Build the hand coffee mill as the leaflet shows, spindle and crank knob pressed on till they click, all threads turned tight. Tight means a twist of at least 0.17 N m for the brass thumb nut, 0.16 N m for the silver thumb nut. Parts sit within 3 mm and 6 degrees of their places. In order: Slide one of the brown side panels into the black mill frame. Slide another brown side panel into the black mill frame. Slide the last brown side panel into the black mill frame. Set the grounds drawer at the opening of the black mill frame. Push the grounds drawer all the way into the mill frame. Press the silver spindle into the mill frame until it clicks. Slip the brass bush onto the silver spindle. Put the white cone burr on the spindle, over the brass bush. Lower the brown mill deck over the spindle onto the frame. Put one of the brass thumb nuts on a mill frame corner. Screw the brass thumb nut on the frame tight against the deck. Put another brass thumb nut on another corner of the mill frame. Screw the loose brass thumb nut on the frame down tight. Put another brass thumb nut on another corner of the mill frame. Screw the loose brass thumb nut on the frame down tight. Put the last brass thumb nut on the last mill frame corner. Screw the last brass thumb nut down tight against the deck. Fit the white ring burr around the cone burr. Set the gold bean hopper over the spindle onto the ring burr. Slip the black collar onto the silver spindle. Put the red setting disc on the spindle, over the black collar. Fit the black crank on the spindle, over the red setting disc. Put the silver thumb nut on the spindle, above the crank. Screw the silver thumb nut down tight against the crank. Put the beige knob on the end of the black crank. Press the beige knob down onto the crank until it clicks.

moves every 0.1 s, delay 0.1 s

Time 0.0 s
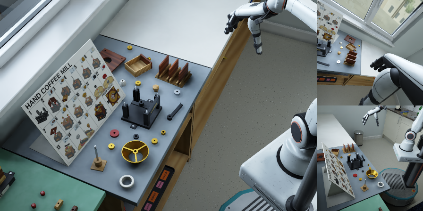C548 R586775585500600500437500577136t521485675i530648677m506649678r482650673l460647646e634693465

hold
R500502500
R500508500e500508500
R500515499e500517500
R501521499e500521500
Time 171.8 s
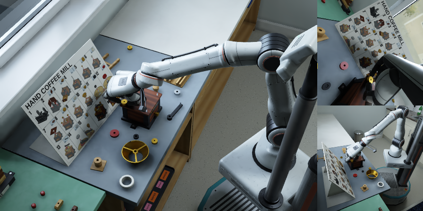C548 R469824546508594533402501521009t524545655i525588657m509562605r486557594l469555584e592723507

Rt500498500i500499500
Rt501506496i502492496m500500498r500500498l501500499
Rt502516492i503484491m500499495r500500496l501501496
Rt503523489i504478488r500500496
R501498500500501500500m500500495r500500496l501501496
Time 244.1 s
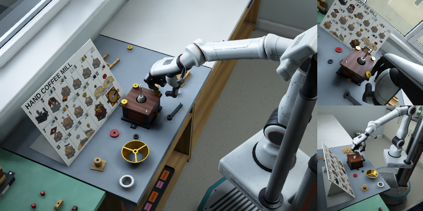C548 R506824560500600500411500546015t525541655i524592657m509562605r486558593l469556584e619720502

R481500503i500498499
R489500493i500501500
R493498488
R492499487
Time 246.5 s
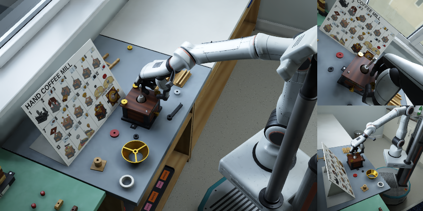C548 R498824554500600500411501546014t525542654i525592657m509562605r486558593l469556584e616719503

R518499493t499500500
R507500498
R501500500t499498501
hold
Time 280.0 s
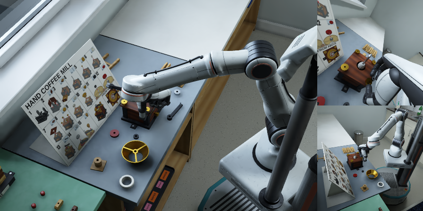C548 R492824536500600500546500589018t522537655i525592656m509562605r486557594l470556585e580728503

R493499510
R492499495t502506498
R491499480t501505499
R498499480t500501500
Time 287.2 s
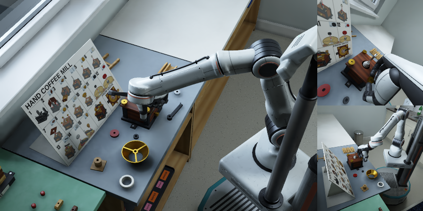C548 R492824534500600500525500597009t525544655i525588657m509562605r486557594l470556585e586725503

Rt500502498i500497498
Rt501512495i502489494m500500497r500500497l500500497
Rt502521491i504481489m500500495r500500496l501500496
Rt502522490i504479488r500500496l501501496
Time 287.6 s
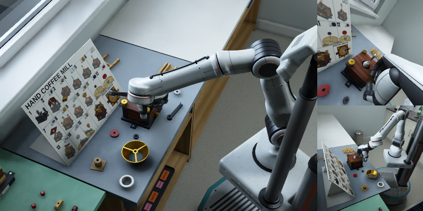C548 R492825534500600500525500597006t524546654i526584656m509562602r486557591l470556582e586725503

R501499500500502501500t503523490i504478488m500500495r500500496l501501496
R501498500500508501500m500500496r500500496l501501496
R501498500499514500500m500500496r500501496
R500499500499518500500m500500496r500501496l500501497
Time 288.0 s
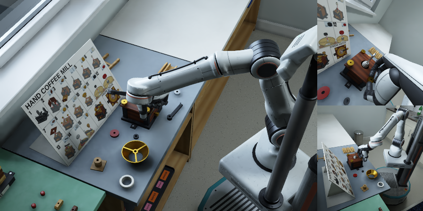C548 R492824534499600499535501593005t523547654i528584656m509562596r486557586l470557577e583726503

R501499500500519500500m500500496r499501496l500501497
R501499500500518499500t506523489m500500496r499501496l500501497
R501499500499518499500m500501496l500501497
R501499500499518500500
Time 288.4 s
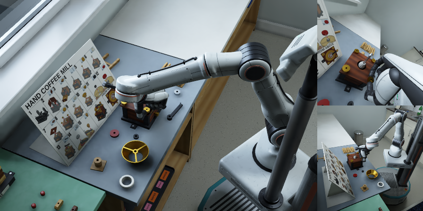C548 R492824534500600500560501580005t522547654i528584656m509562591r486558581l469558573e575730503

R501499500499518500500m500502498r500502499l500501499
R502499499499518500500
R502499499500517500500
R502499499500511500500t508523489r499502499
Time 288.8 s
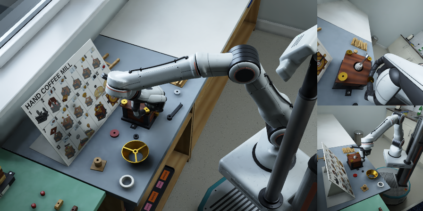C548 R492824534499600500579501561006t521547654i529584656m509564589r486560580l469559572e569733505

hold
R502499499
hold
R502499499500502500500
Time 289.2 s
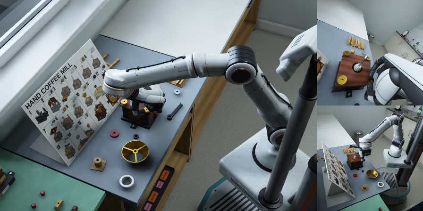C548 R491824534500600499581501558006t522547654i529584656m509564589r485561580l469559572e568734506

R502499499500508500500
R502499499499513500500
R502499497499510500500
Rt504520490i501481489
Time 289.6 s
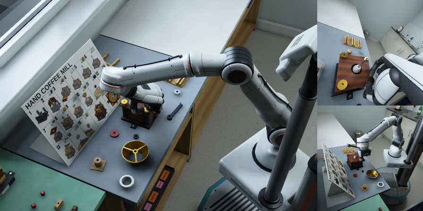C548 R491824535500600499588500547004t526548654i529583656m509564589r485561580l469559572e565736507

R503499497t505519491i501482490
hold
R502499497500502501500t504518492i500483491
R502499498500508501500t503517492
R502499497500513500500i499484491
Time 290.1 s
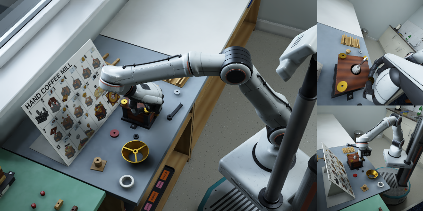C548 R491824535499600499591501542004t527548654i529583656m509564589r485561580l469559572e564737508

R502499497500510500500i500484492
R502499496t503516492i501485492
Ri503486493
Rt503516493
R501499500
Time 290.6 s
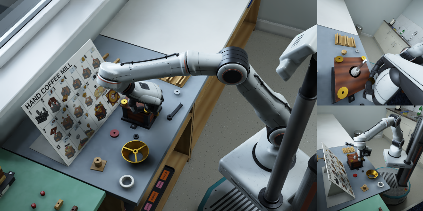C548 R491824535500600499594501534004t527548654i527583656m509564589r485561580l469559572e563738509

hold
hold
hold
R501499500
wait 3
Rt503515493
R502499499t501507497i500493497r501500500l499500500
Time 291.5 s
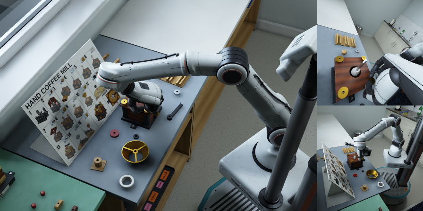C548 R491824535500600499594501534004t527548654i527583656m509564589r485561580l469559572e563738509

R503499496t500499500i500499500
R503499496500501500500i500501500
R502499496t500499500i500502500
Rt500499500i500502500r499500500l501500500
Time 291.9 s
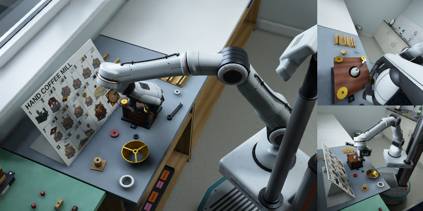C548 R491824535500600499594501534008t527545654i526585656m509564589r486561580l468559572e563738509

Rt500498500i500503500
Rt498490502i498510499m500498507r500498505l502498505
Rt497489500i497512499m500499508r500498505l501499505
Rt498494500i498508500m500500508r500496506l501498504
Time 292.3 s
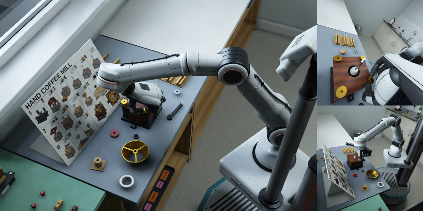C548 R492824534500600499594501533021t525537655i525595656m509562595r486559584l469558576e563738508

Rt499500499i499502500m500500508r500498507l501497505
Ri500499501m500499507r500499506l501497505
Rm500499505r500501505l501498504
Rm500500503r500500503l501500503
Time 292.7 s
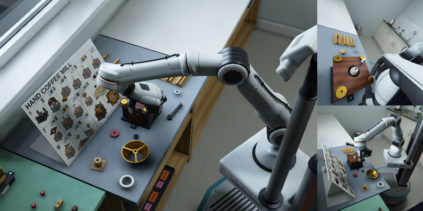C548 R492824534500600499594501533022t524536654i524597656m509562604r486557591l470555582e563738508

Rr500500502
Rm500500501l500501502
Rr500500501
hold
hold
Ri500499500
R501500500
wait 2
R501494500
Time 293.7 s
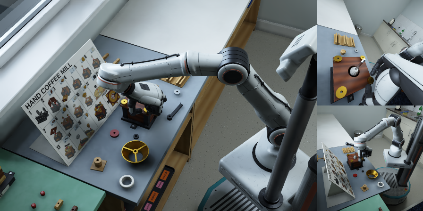C548 R492824534500600499594500533021t524537654i524596656m509562605r486557594l469555585e563738508

R501488501499500501500
R501479501
R501473501
R501476500
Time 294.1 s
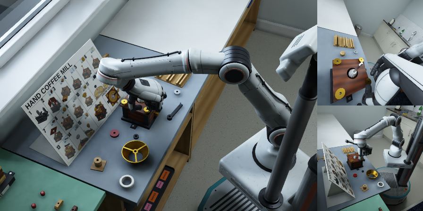C548 R491816534499600498594502533021t524537654i524596657m509562605r486557594l469555585e565737508

R502485500
R501493500
R501497499
hold
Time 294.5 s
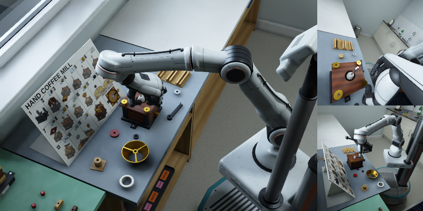C548 R492812534499600498594502533021t524537654i524596657m509562605r486557594l469555585e565736508

hold
Ri500501500
Rt500497506i500505507m500500506
Rt500483517i501522519m498505529
Rt501466521i504539520m498535559
Rt500459514i505538511m500567560
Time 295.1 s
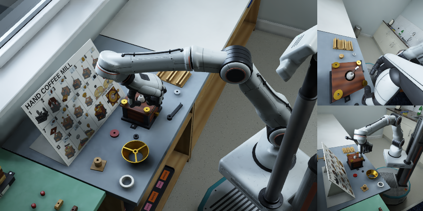C548 R492812534499600498594501533042t524525668i524614673m507563628r486557594l469555585e565736508

Rt498467503i504525501m502577536
Rt497483498i506510498
Rt498493498i505505499m501523500
hold
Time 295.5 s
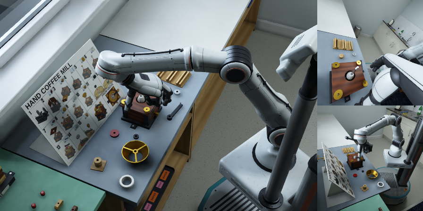C548 R492812534499600498594501533136t522486676i532648677m509645678r486557594l469555585e565736508

Ri501500500
Rt499507501i500498500m500497500
R501498498500498500500t499513501i500494500m500490500
R500497495500494500500t500515501i501490500m500487500
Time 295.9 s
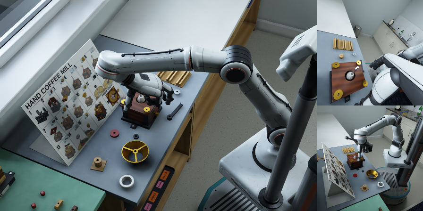C548 R492812534499600498594501534135t521489676i533643679m509647678r486557594l469555585e565736508

R498496489500489500500t500513500i501492499m500488500
R497495485500485500500t500513500i500491499m500488500
R497493482501483500500t500513500i500489500m500488500
R496493481501482500500t500514500i500488500m500488500
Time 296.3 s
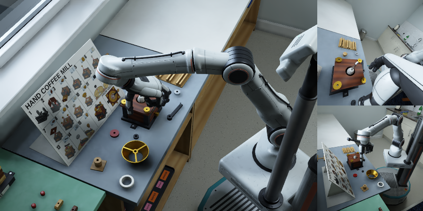C548 R490811529500600498586501551101t521508677i534631678m509630678r486557594l469555585e568734504

R496493481500481500500t500511500i500487500m500488500
R496493481500481501500t500503500i500488500m500488500
R496494481500482501500t500502500i500495500m500495500
R496495481500482500500t500502500i500496500m500496500
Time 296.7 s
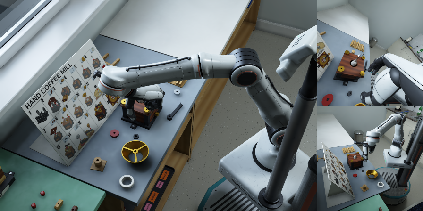C548 R488808520500600499568501573075t521519677i534615678m509614678r486557594l469555585e572731500

R496496481500481500500t500508500i500496500m500496500r500500499l501500499
R496497481500481501500t500501500i500498500m500498500r499500500l501500500
R497500481500481501500t500508499i500495499m500496499r500500499l500500499
R496501482500482500500t500497500i500501500m500501500r500500501l500500501
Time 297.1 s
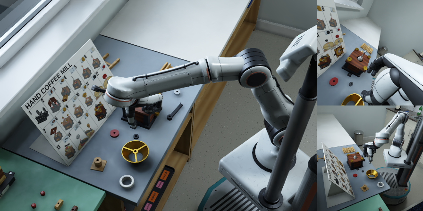C548 R486807512501600499544501590067t521523677i534611678m509611678r486557593l470555584e578729496

R496503482500482500500t500497500i500501500
R496504481500481501500l501500500
R496504481500481501500
R496504482500482501500
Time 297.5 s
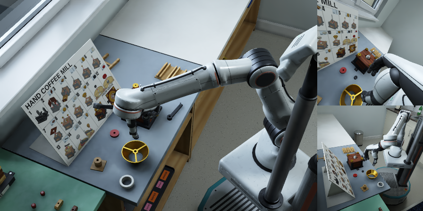C548 R484809503501600500516500599069t521521676i534611678m509611678r486557594l470555585e583727494

R496505482500482501500
R496505482499481501500
R496504481499481501500
R496504482500482501500
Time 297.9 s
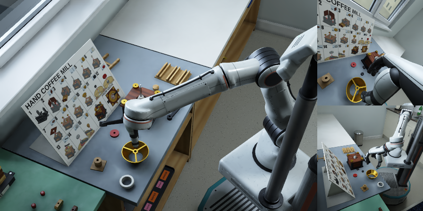C548 R482812495501600500487500599069t521521676i534612678m509612678r486557594l470555585e587725493

R496504481500482501500
R496505482500481501500
R496504482499481501500
R496504482499482501500
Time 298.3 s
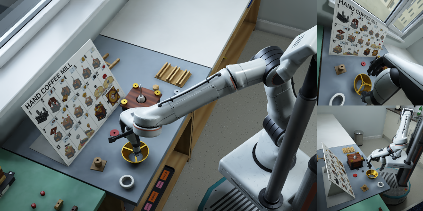C548 R479814487501600501459500591069t521521676i534612678m509612678r486557594l470555585e592724493

R496504482500481501500
R496505482500481500500
R496504482499482500500
R496505482499482501500
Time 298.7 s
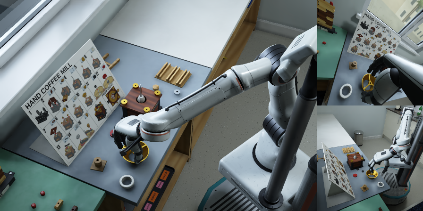C548 R477817478501600501434500576069t521521676i534612678m509612678r486557594l470555585e594723494

R496504483499481501500
R496504483499481501500
R496504484499483501500
R497505486499486501500
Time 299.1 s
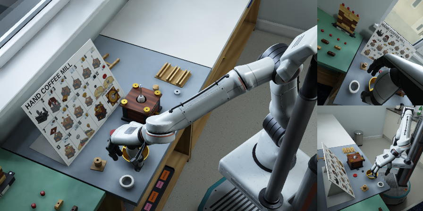C548 R475819470501600501415500553069t521521676i534612678m509612678r486557594l470555585e596722494

R498506491499490501500
R499507495499494501500
R500507499
R500504501
